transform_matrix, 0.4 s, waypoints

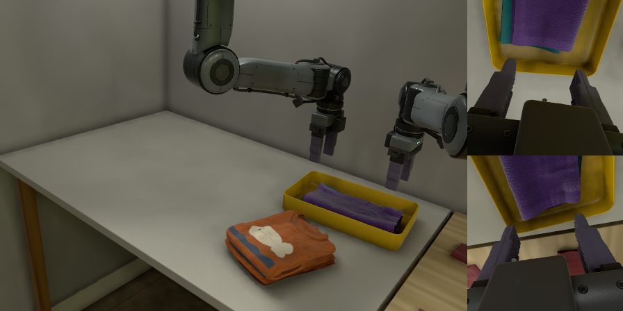R 323 -111 151, 0 0 -100, 99 -11 0, 66. L 346 100 151, -1 0 -100, -99 11 1, 66. Base. Camera -714 -281 612, 78 49 -40, 55 -83 6
right matrix: 0.107 0.994 0.000 0.323 0.994 -0.107 0.003 -0.111 0.002 -0.001 -1.000 0.151; gripper: 0.066
left matrix: -0.109 -0.994 -0.009 0.346 -0.994 0.109 -0.003 0.100 0.004 0.009 -1.000 0.151; gripper: 0.066
base: 0.000 0.000 0.000

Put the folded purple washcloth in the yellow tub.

right matrix: 0.106 0.994 -0.001 0.314 0.994 -0.106 0.001 -0.110 0.001 -0.001 -1.000 0.162
left matrix: -0.108 -0.994 -0.004 0.336 -0.994 0.108 0.004 0.100 -0.004 0.005 -1.000 0.162
